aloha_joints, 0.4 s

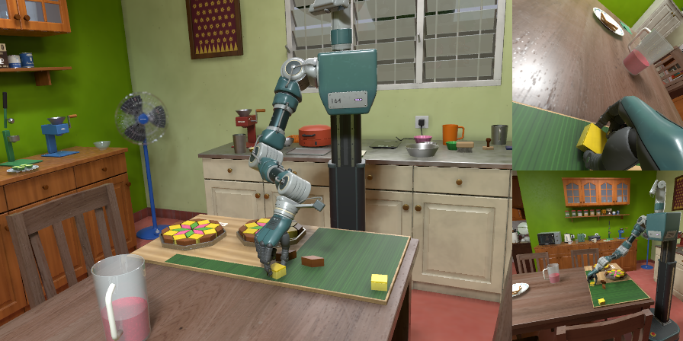R joints 30 17 -39 74 -3 -72 66, 617 -148 784, 0 0 -100, 86 -52 0, 21, tips 15 21 124, 15 71 125, 7 44 73, -10 40 65, -22 39 58. Torso joints 780. Base. Camera 1658 109 1302, -94 -27 -22, -26 96 -6
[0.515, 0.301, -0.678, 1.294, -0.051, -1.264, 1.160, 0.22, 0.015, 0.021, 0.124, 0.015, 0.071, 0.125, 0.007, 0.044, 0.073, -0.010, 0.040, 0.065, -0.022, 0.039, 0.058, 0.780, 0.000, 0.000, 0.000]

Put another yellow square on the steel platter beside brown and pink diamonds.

[0.526, 0.332, -0.687, 1.347, -0.005, -1.298, 1.139, 0.06, 0.015, 0.025, 0.124, 0.015, 0.067, 0.125, 0.007, 0.044, 0.072, -0.010, 0.040, 0.063, -0.021, 0.039, 0.057, 0.780, 0.000, 0.000, 0.000]
